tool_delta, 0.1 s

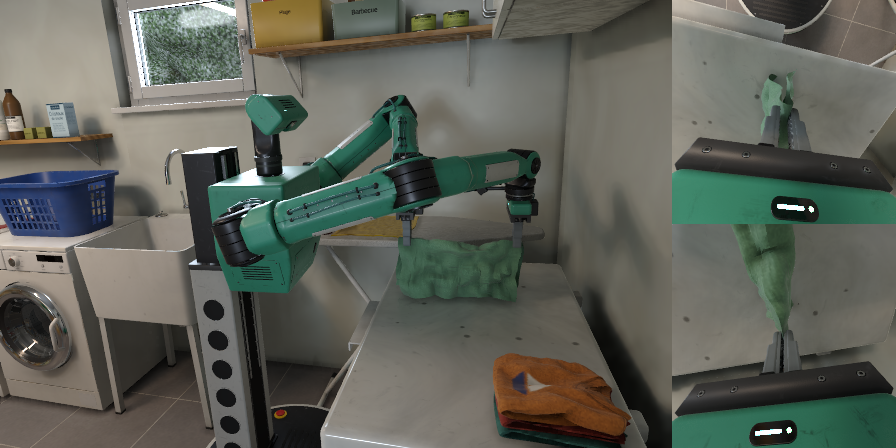R 450 390 1148, 2 100 7, 25 -7 97, 2. L 174 390 1220, 0 100 0, 24 0 97, 11. Base. Camera 551, -2 26 97, 100 6 0

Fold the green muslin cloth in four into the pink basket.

R499515475496501500499 L501513474500500500495 B500500500
